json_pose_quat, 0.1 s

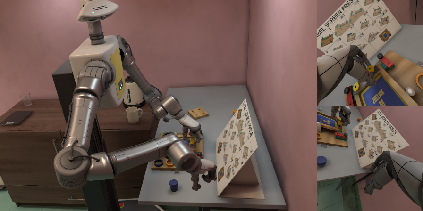R 465 -442 151, 0 0 -100, 74 67 0, 17, tips 16 27 122, 17 75 123, 7 47 80, -11 43 71. L 450 -66 89, 0 0 -100, -93 36 0, 9, tips 17 -33 122, 18 -69 123, 7 -48 68, -11 -47 60. Base. Camera 399 -1259 922, -7 89 -45, 99 3 -11
{"right": {"position": [0.465, -0.442, 0.151], "rotation": [0.001, 0.404, 0.915, -0.001], "gripper": 0.017, "thumb": [0.016, 0.027, 0.122], "index": [0.017, 0.075, 0.123], "middle": [0.007, 0.047, 0.080], "ring": [-0.011, 0.043, 0.071]}, "left": {"position": [0.450, -0.066, 0.089], "rotation": [0.000, 0.564, -0.826, -0.001], "gripper": 0.009, "thumb": [0.017, -0.033, 0.122], "index": [0.018, -0.069, 0.123], "middle": [0.007, -0.048, 0.068], "ring": [-0.011, -0.047, 0.060]}, "base": [0.000, 0.000, 0.000]}

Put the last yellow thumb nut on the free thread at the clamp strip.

{"right": {"thumb": [0.016, 0.028, 0.122]}, "left": {"position": [0.451, -0.066, 0.087], "rotation": [-0.002, 0.564, -0.826, 0.001], "gripper": 0.000, "thumb": [0.017, -0.040, 0.120], "index": [0.019, -0.062, 0.121], "ring": [-0.011, -0.046, 0.061]}}
